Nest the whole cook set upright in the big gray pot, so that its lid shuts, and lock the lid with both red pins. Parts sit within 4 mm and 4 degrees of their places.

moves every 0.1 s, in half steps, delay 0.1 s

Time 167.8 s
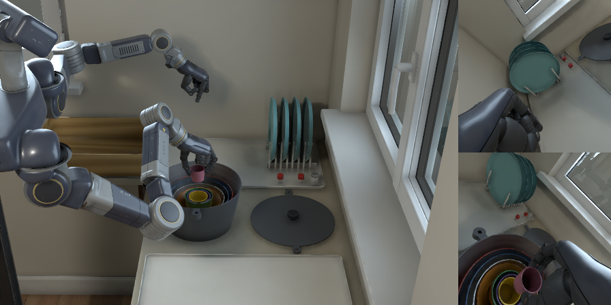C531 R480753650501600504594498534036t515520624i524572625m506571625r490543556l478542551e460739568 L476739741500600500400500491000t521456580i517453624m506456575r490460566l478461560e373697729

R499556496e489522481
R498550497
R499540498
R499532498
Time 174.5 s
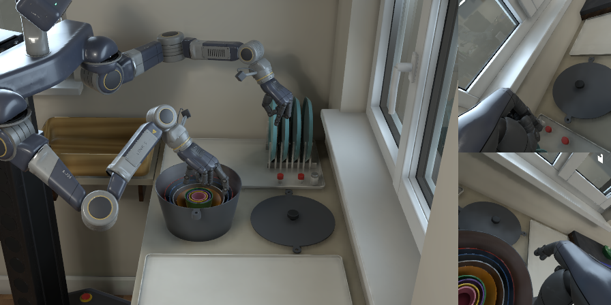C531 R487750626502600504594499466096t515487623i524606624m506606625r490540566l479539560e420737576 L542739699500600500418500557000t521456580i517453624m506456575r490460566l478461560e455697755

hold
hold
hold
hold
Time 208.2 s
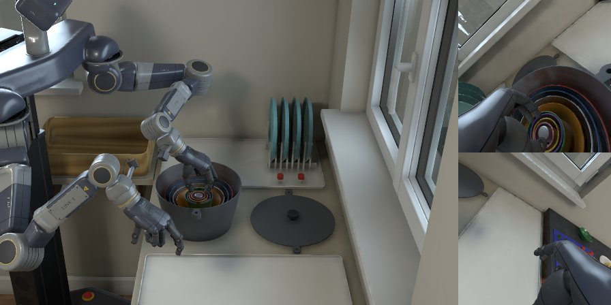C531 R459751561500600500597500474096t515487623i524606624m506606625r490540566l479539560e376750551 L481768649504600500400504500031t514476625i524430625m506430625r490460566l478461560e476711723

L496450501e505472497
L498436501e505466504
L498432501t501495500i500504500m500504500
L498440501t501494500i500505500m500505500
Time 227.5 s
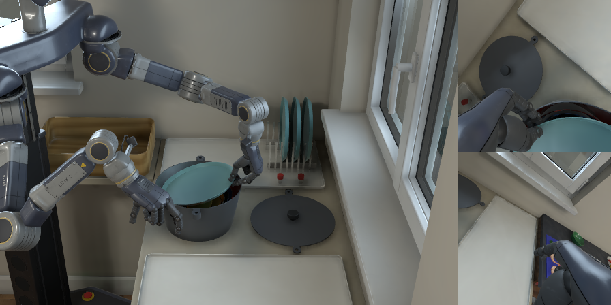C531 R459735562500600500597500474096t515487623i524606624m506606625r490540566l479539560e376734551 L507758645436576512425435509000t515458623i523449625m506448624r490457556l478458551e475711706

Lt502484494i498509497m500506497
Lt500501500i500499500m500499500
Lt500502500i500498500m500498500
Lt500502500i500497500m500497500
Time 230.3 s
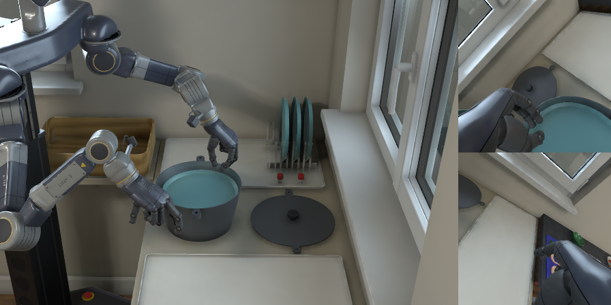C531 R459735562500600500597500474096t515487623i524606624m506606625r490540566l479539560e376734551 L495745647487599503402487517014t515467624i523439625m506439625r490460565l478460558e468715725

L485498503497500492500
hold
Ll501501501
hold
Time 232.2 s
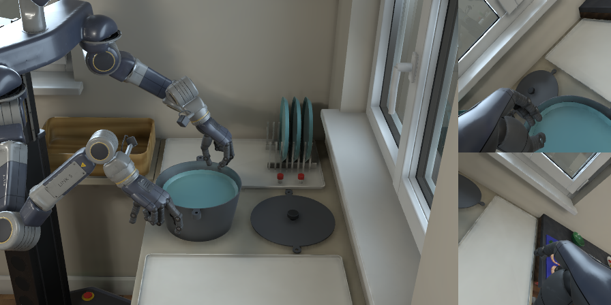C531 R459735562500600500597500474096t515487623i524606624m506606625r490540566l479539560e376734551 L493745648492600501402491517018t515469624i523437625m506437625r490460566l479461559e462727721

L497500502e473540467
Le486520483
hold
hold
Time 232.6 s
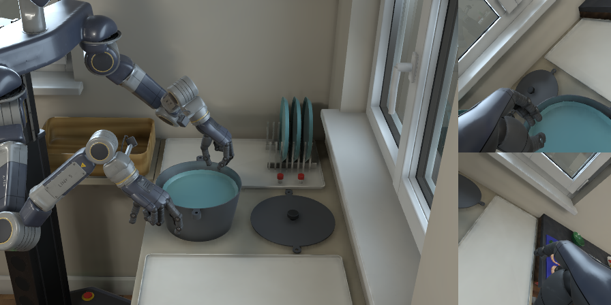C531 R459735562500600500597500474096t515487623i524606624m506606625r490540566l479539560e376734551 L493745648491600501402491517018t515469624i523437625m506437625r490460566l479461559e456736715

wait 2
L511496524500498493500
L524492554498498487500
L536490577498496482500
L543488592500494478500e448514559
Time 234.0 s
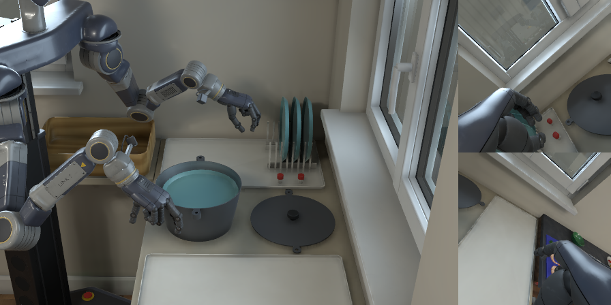C531 R459735562500600500597500474096t515487623i524606624m506606625r490540566l479539560e376734551 L519739695531595499405531508018t515469624i523437625m506437625r490460566l479461559e427744736

L546488597499494477500
L546488597498494475500e472498512
L547488598498494475500e478492517
L546488597498494475500e487488521
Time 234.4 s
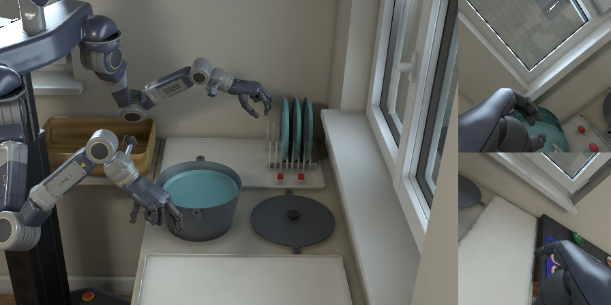C531 R459735562500600500597500474096t515487623i524606624m506606625r490540566l479539560e376734551 L530737716547588500412547504018t515469624i523437625m506437625r490460566l479461559e419744738

L545490591499496477500
L539490582500496478500
L530490566499496481500
L521492546498496487500
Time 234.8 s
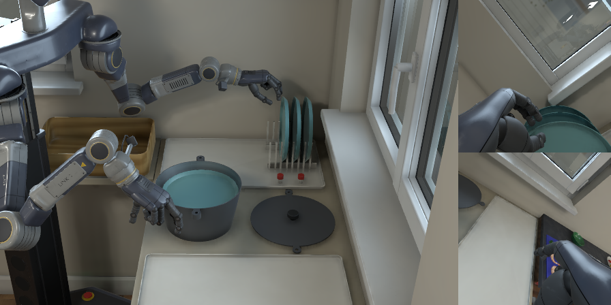C531 R459735562500600500597500474096t515487623i524606624m506606625r490540566l479539560e376734551 L541734736561579501421561501018t515469624i523437625m506437625r490460566l479461559e418741744

L510496522500498493500
L502498506
hold
hold
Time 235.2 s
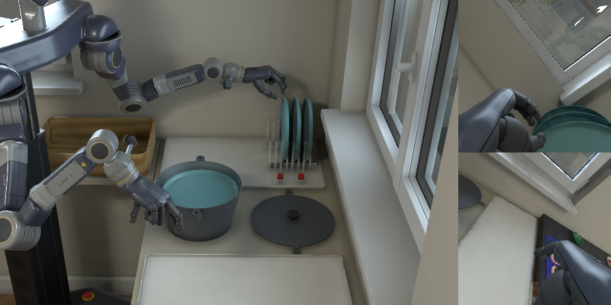C531 R459735562500600500597500474096t515487623i524606624m506606625r490540566l479539560e376734551 L545733743566575501425566499018t515469624i523437625m506437625r490460566l479461559e418739745

L496498498
hold
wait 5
L509510499
L519520499
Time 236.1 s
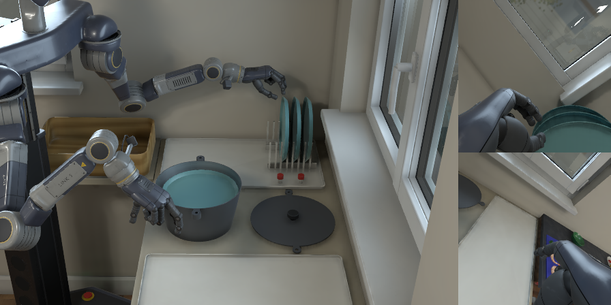C531 R459735562500600500597500474096t515487623i524606624m506606625r490540566l479539560e376734551 L545734742566575501425566499018t515469624i523437625m506437625r490460566l479461559e419739745

L522522500500502500500
L519520499t500497500i500503500m500503500
L514520500t500496500i500504500m500504500
L513518501i500504500m500504500
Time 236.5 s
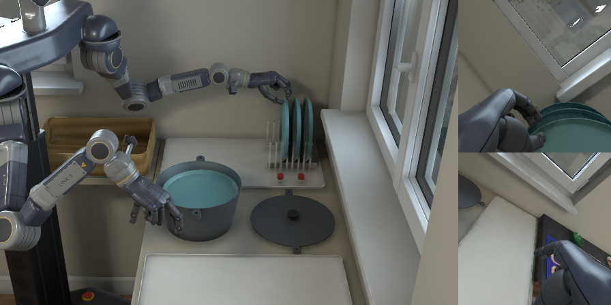C531 R459735562500600500597500474096t515487623i524606624m506606625r490540566l479539560e376734551 L550739742566575501425566500013t515467624i523439625m506439625r490460566l479461559e421738746

L507510500t500497500i500504500m500504500
Lt499497500i500504500m500504500
L497498499t499497500i500504500m500504500
Lt500496500i500505500m500504500
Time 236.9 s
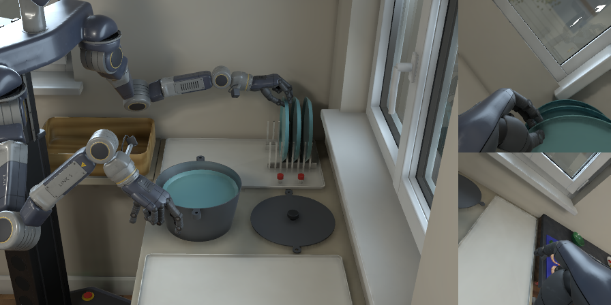C531 R459735562500600500597500474096t515487623i524606624m506606625r490540566l479539560e376734551 L551741742566575501425566500006t515464624i523444625m506443625r490460566l479461559e422738746

Lt500496500i500505500m500504500
Lt500501500m500504500
Lt502482493i498509496m499507496r500500499l500500499
Lt505464481i496517491m499515490r500500497l500500497
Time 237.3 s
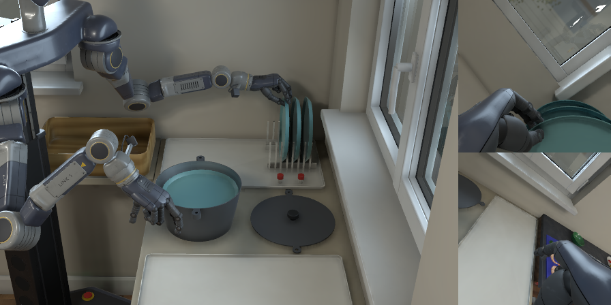C531 R459735562500600500597500474096t515487623i524606624m506606625r490540566l479539560e376734551 L551741742566575501425566500000t515462624i524448626m506448625r490460566l479461559e422738746

Lt508453468i494523486m498521485
Lt509456469i496524485r500500497l501499497
Lt509457470i498525485m500521485r500500497
Li495524486r500500497l501499498
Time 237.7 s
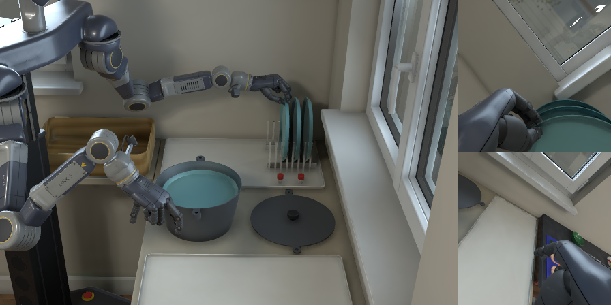C531 R459735562500600500597500474096t515487623i524606624m506606625r490540566l479539560e376734551 L551741743566575501425566500000t515458623i523448625m506448624r490460562l479460556e422738746

Lr500500497l500500498
hold
Lr500499497l500500498
L497484499
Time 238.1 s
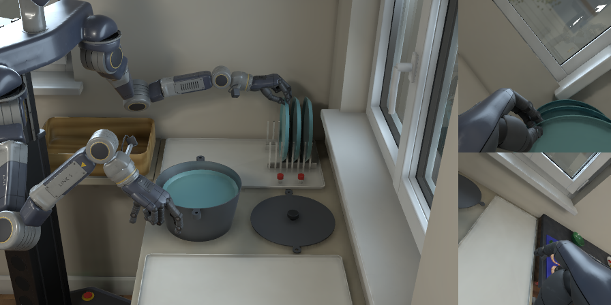C531 R459735562500600500597500474096t515487623i524606624m506606625r490540566l479539560e376734551 L551741742566575501425566500000t515458623i524448625m506448624r490460559l479460553e422738746

L497460499
L497432499r499499499l500499499
L496410498e521472524
L495398496e527462530
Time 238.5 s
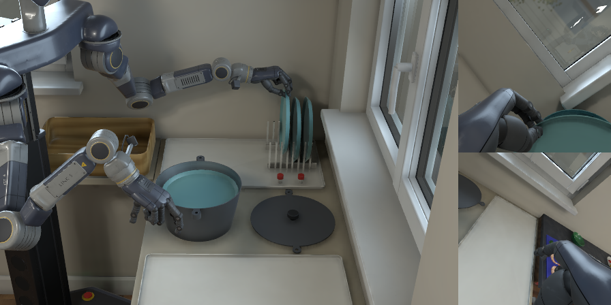C531 R459735562500600500597500474096t515487623i524606624m506606625r490540566l479539560e376734551 L551731743566575501425566500000t515458623i524448625m506448624r490458557l479459552e424737747

L492394491501500502500r500499499l500499499e532456529
L485412467502504511500e534456525
L471442433506508523500e536456521
L463466409507510529500e540456516
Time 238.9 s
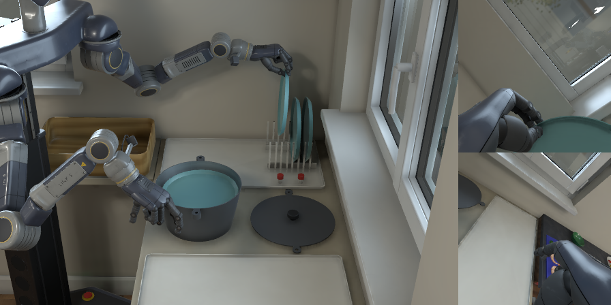C531 R459735562500600500597500474096t515487623i524606624m506606625r490540566l479539560e376734551 L548711735559581500419559503000t515458623i524448625m506448624r490458556l478458551e432726754

L460476402509510530500e547450512
L459480400509510530500e555444506
L457484401508510533500e560442500
L458488403508510533500e566438491
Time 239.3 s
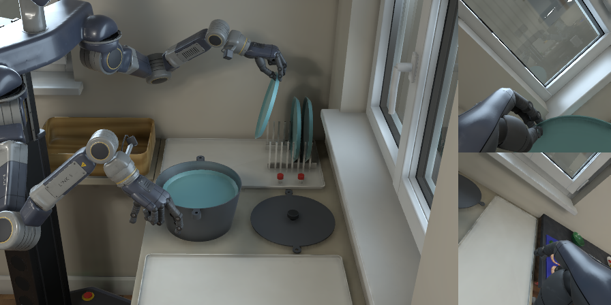C531 R459735562500600500597500474096t515487623i524606624m506606625r490540566l479539560e376734551 L540708716542591502410541512000t515458623i524448625m506448624r490458556l478458551e440718756

L460492402508510533500e570440479
L459494400510510532500e571444469
L459496400509510530500e572446456
L460498402507510532500e569448448
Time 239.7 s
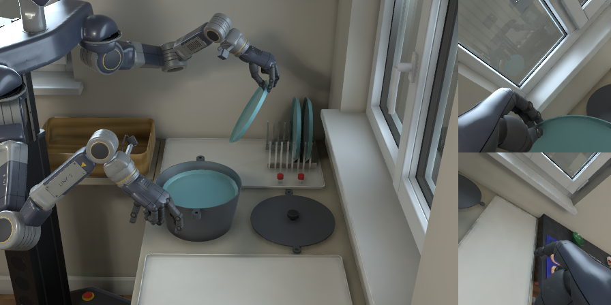C531 R459735562500600500597500474096t515487623i524606624m506606625r490540566l479539560e376734551 L530707692516598507403515521000t515458623i524448625m506448624r490458556l478458551e458702749

L460500402508510533500e568450437
L460506402509510535500e563462428
L461518403509510535500e555472424
L463530409508512533500e545482424
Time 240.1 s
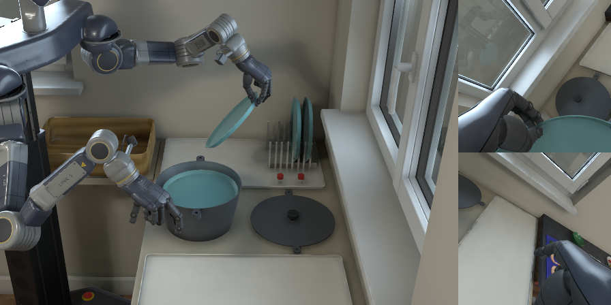C531 R459735562500600500597500474096t515487623i524606624m506606625r490540566l479539560e376734551 L520709671492599513405488529000t515458623i524448625m506448624r490458556l478458551e471694734

L466542414508512533500e536494425
L468554420509510535500
L470566424509510535500
L472576430508510533500
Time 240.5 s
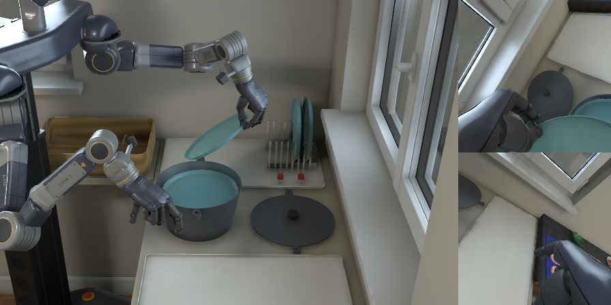C531 R459735562500600500597500474096t515487623i524606624m506606625r490540566l479539560e376734551 L513719655471594520413465534000t515458623i524448625m506448624r490458556l478458551e477693722

L475582438507510532500
L476580444507510529500
L478574447506508527500e502518436
L481562457506506523500e501512444
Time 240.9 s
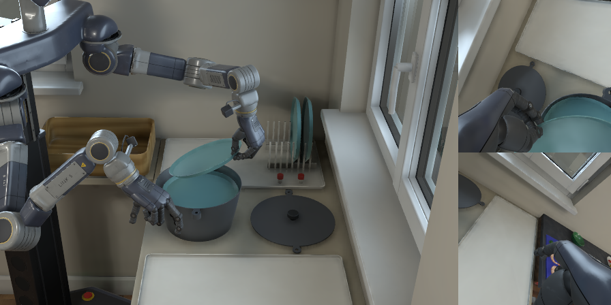C531 R459735561500600500597500474096t515487623i524606624m506606625r490540566l479539560e376734551 L507738640450582529428442537000t515459623i524448625m506448624r490458556l478458551e479700703

L486548468505506518500t506457471m499520487
L490528482502504511500
L496508493
L497498499
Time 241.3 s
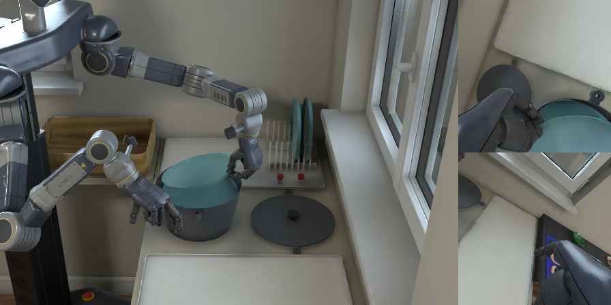C531 R459735561500600500597500474096t515487623i524606624m506606625r490540566l479539560e376734551 L505745635444576533434435538000t515459623i524449625m506448624r490458556l478458551e479702697

hold
hold
L498498501501500502500
hold
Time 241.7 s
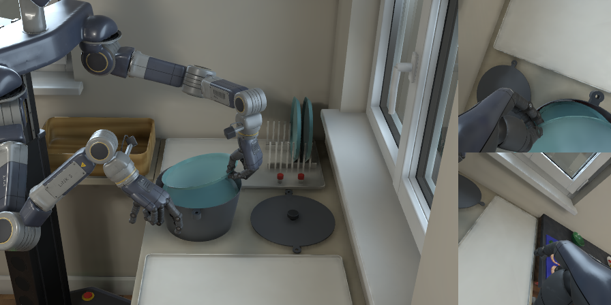C531 R459735562500600500597500474096t515487623i524606624m506606625r490540566l479539560e376734551 L505745635444576533434435538000t515459623i524449625m506448624r490458556l478458551e479702697

hold
hold
L498502504
L496518505505500504500
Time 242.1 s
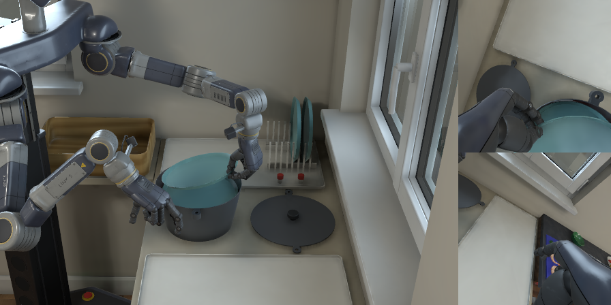C531 R459735561500600500597500474096t515487623i524606624m506606625r490540566l479539560e376734551 L505746635444576533434435538000t515459623i524449625m506448624r490458556l478458551e479702696

L495534503507500507500
L496542501505500504500
L497540502
L498534504
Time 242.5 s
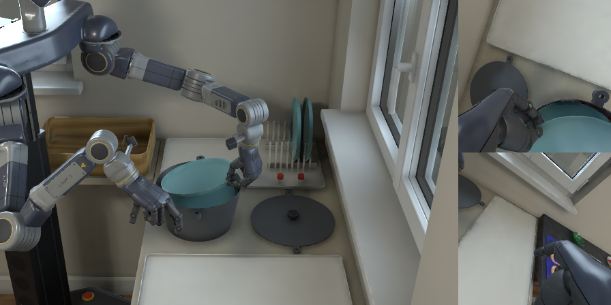C531 R459735561500600500597500474096t515487623i524606624m506606625r490540566l479539560e376734551 L505754636442573535436432536000t515458623i524449624m506448624r490458556l478458551e478705695

L498526504
L497512502
hold
hold
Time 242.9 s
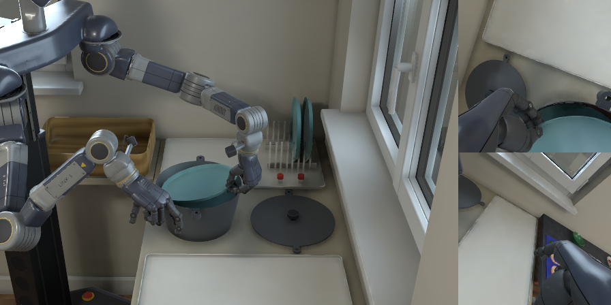C531 R459735561500600500597500474096t515487623i524606624m506606625r490540566l479539560e376734551 L504758636442574535436432536000t515459623i524449624m506448624r490458556l478458551e477707695

L498498501
hold
Lt503468482i495518491m499515491
Lt501490496i499505498m500505498
Lt500501500i500499500m500499500
Lt500502500i500497500m500498500
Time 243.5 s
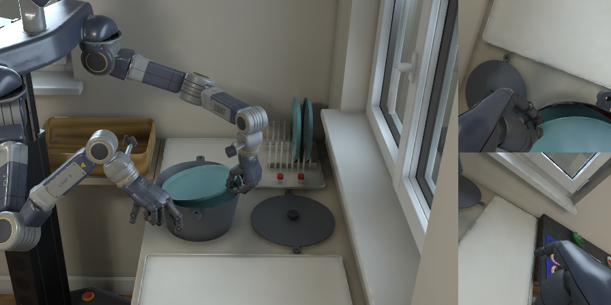C531 R459735561500600500597500474096t515487623i524606624m506606625r490540566l479539560e376734551 L505758636442574535436432536000t515460623i524448625m506448624r490458556l478458551e477707695

Lt500502500i500497500m500497500
hold
Li500499500
Lm499500499
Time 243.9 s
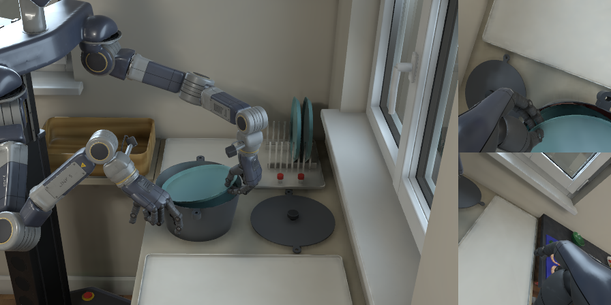C531 R459735561500600500597500474096t515487623i524606624m506606625r490540566l479539560e376734551 L505758636442573535436432536004t515462623i524444625m506444624r490458556l478458551e477707695

Li499500499
hold
hold
L502498499
L505498497i500501500
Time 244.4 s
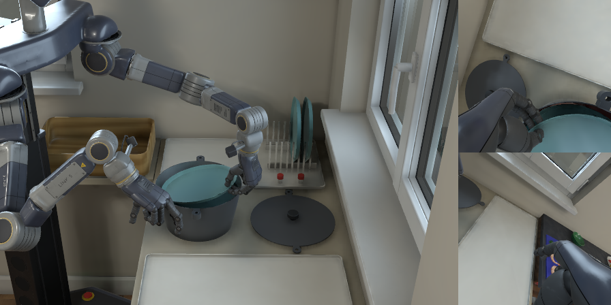C531 R459735561500600500597500474096t515487623i524606624m506606625r490540566l479539560e376734551 L505758636442573535436432536004t515463623i523444624m505444624r490458556l478458551e477707694

L508494494m500501500
L510488493
L512474492i500501500
L511464495498500497500i500499500m501500500r500501502l500501501
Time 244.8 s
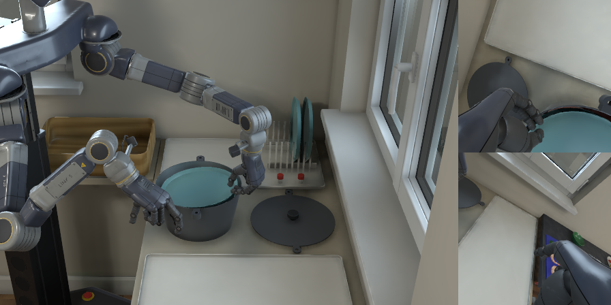C531 R459735561500600500597500474096t515487623i524606624m506606625r490540566l479539560e376734551 L507755634442573535436432536003t515463623i523445624m505445624r490458556l478458551e478704691

L499460503493500490500t500501501i500498501m501498501r500501504l500502504e506484520
L485462510489500481500t500502501l501503504e503498551
L474474518485500474500i500498501m500498501r500501506l501501505e497516570
L466486521482500474500
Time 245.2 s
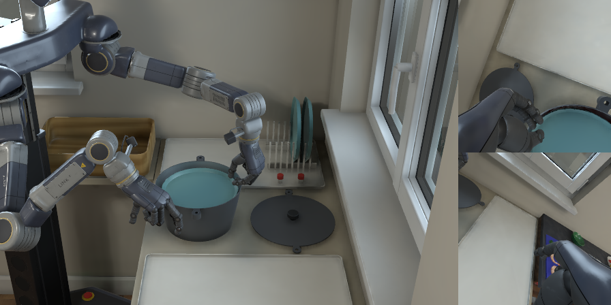C531 R459735561500600500597500474096t515487623i524606624m506606625r490540566l479539560e376734551 L507748635450581531429441539006t515464624i523442625m506443625r490459560l478461555e478703697

L462490523481500472500r500501505l500500503
L461490521483500471500m500499500r500500502
L461490521483500471500r500500502l500500502
L461490521483500471500
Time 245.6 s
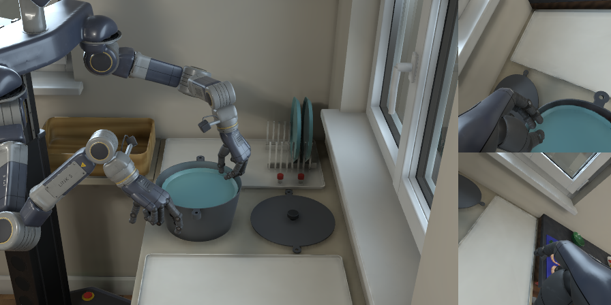C531 R459735562500600500597500474096t515487623i524606624m506606625r490540566l479539560e376734551 L499746639472595517418467547008t515464624i523442626m506442625r490460565l478461559e473712717

L465490519483500475500l501500501
L468492517485502478500t500505500i500495500m500495500e472522543
L476494514489502481500e476514536
L482496510493500486500
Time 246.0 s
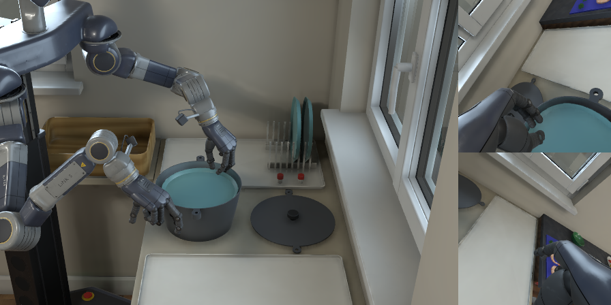C531 R459735562500600500597500474096t515487623i524606624m506606625r490540566l479539560e376734551 L494745642488599507414486550013t515467624i523439625m506439625r490460566l479461560e468716725

hold
L496500501
hold
hold
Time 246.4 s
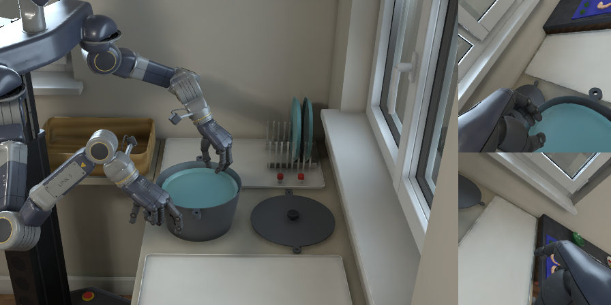C531 R459735561500600500597500474096t515487623i524606624m506606625r490540566l479539560e376734551 L492745643492600505414491550017t515469624i523437626m506437625r490460566l479461560e465718728

L498498501
hold
hold
L499498503
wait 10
L501500504499500498500
L511496524498498494500
